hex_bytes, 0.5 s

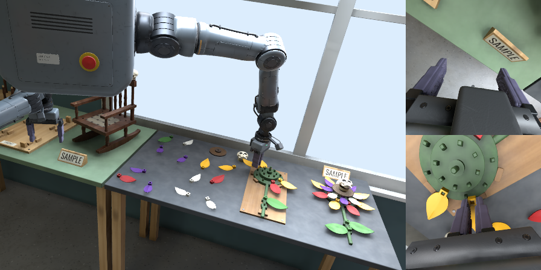R 328 681 1134, 0 100 0, -61 0 -79, 13. L -542 616 1046, 0 100 0, 98 0 17, 94. Base. Camera 739, 6 45 89, 99 -13 0

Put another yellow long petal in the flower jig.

8167838567FE7FF822E8B800800800800800800000800800800
